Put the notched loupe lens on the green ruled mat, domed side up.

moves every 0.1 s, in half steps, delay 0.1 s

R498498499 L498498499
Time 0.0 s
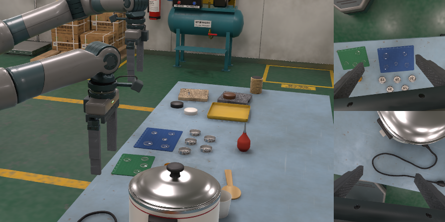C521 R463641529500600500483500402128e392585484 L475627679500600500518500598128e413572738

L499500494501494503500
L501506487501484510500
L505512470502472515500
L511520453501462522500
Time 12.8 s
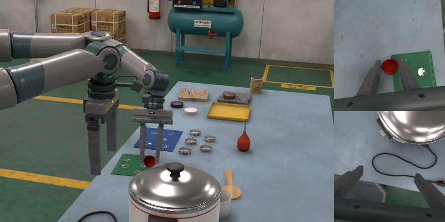C521 R463641529500600500483500402128e392584484 L491681607494590457401499512039e437607699

L537502464451482502500
L534504465450484501500e487576513
L533508466451484500500e484580511
L531514470452484498500
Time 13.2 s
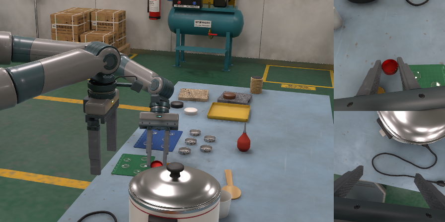C521 R463641529500600500483500402128e392585484 L497681601498576435400499503039e435618702

L523520474452484498500
L515526483454484497500
L507526493464486497500
L503524499476490497500
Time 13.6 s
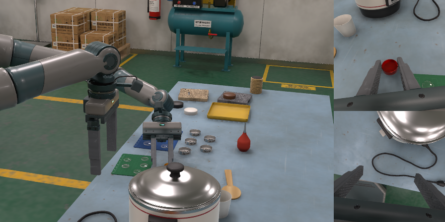C521 R463641529500600500483500402128e392585484 L501685597504557418400500495039e430633704

L500516500
L497512501496498500513
hold
hold
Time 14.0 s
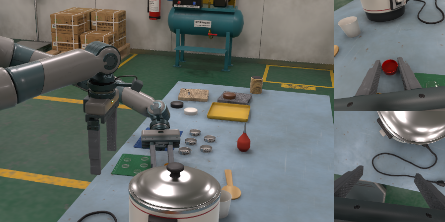C521 R463640529500600500483500402128e392585484 L501688597508550414400500491052e428637705

hold
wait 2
L498484499
L494472501500502500500
L485458509497508501500
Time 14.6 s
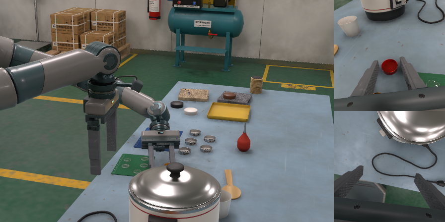C521 R463641529500600500483500402128e392585484 L501688597508550414400500491052e428637705

L469454523496516500500
L444462545491528499500
L419476562490540501484
L402490578487546501500e480514535
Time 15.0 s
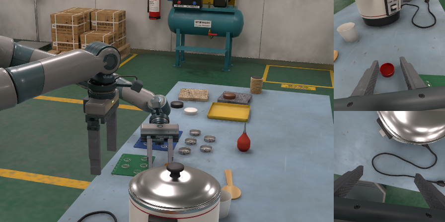C521 R463641529500600500483500402128e392585484 L496681601500548412400500501052e427636710

L391496583489550503500
L389504586489552503500
L394510582491552504500
L412516570493542503500
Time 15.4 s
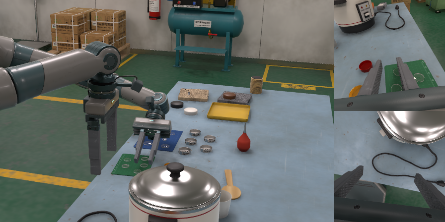C521 R463640529500600500483500402128e392585484 L480681614476543413404500527036e423638717

L433516550496530502500
L459512528
L479506515
hold
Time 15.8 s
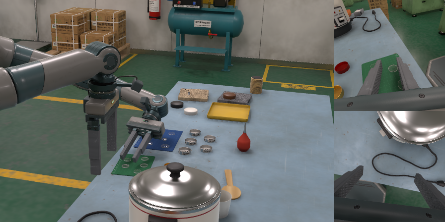C521 R463641529500600500483500402128e392585484 L470684622462541417409500541036e422640718

hold
hold
hold
L496500495
L495504492
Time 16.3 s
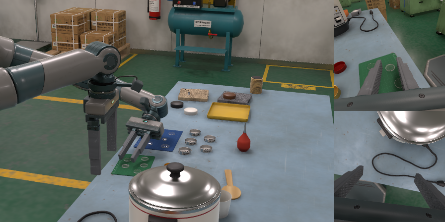C521 R463641529500600500483500402128e392585484 L470684623461541417409500542036e422640718

L492510486
L492516486
L491516487
L494516491500500500494
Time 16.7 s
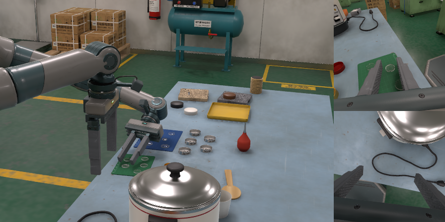C521 R463641529500600500483500402128e392585484 L469686621461541417409500542036e422641717

L496510495
L497506498
L498502499
hold
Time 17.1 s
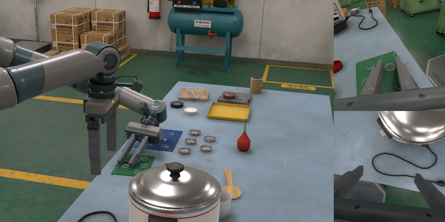C521 R463640529500600500483500402128e392585484 L469688620461541417409500542030e421642717

hold
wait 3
L497498501500500500497
L496498500501500498496
hold
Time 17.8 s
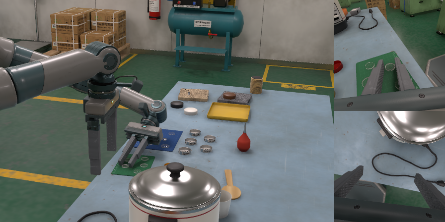C521 R463641529500600500483500402128e392585484 L469688620461540417409500542026e421642717

L498498499501500498497
L498498499500500500500
hold
hold
hold
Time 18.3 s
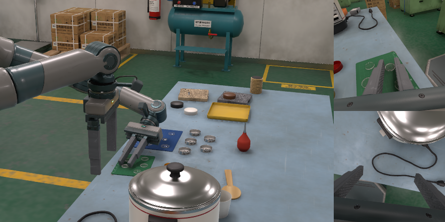C521 R463640529500600500483500402128e392585484 L468688620461541417409500542025e421642717

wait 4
L498494499504500498500
L498492499508500495500
L498490499520500491500
L497490498531500484500e517448511
